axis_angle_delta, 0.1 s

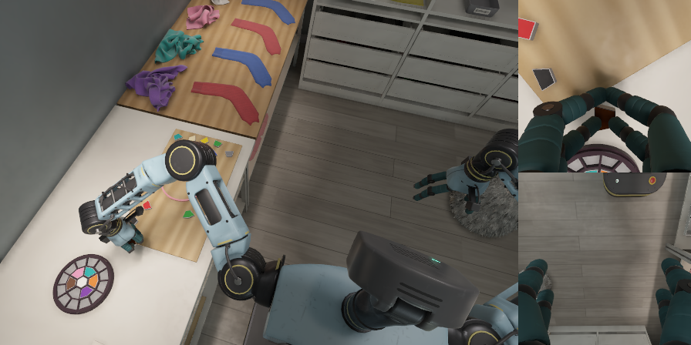R 412 -212 1091, 0 0 -100, 0 100 0, 112, tips 19 -66 131, 19 66 131, -19 66 131, -19 -66 131. L 121 626 861, 9 -7 -99, -53 -85 1, 0, tips 19 6 128, 19 -4 128, -19 -11 131, -19 12 130. Base. Camera -54 178 1791, 49 12 -86, 28 -96 2

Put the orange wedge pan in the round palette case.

right position: 0.0 0.0 0.0
left position: -4.1 5.8 -0.1; rotation: 0.05 0.01 -1.00 8.5; thumb: 0.0 -1.1 -0.6; index: 0.0 1.7 -1.1; middle: 0.0 2.3 -1.3; ring: 0.0 -2.4 -1.3
base: 0.0 0.0 0.0
